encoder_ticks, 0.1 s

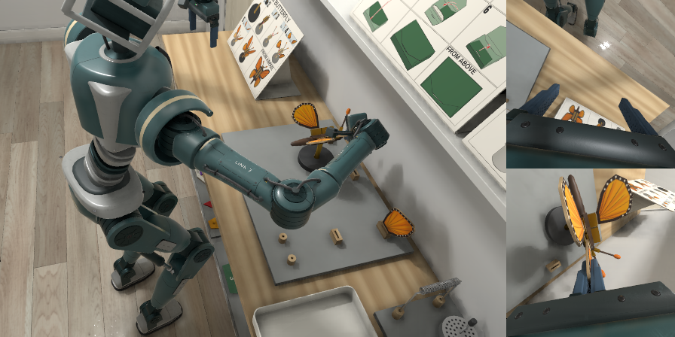R joints 82 77 -78 89 -59 60 -152, 530 -362 197, 44 58 -68, 22 67 71, 3. L joints 123 48 -99 113 -63 96 -115, 380 182 280, 0 0 -100, 0 100 0, 110. Torso joints 352. Base. Camera -310 -868 1003, 47 50 -73, 79 -61 10
2977,2919,1165,3061,1378,2727,319,3,3451,2590,925,3336,1326,3141,744,110,352,0,0,2048

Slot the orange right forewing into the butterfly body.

2969,2926,1162,3078,1372,2711,323,0,3450,2589,925,3335,1326,3141,744,110,352,0,0,2048
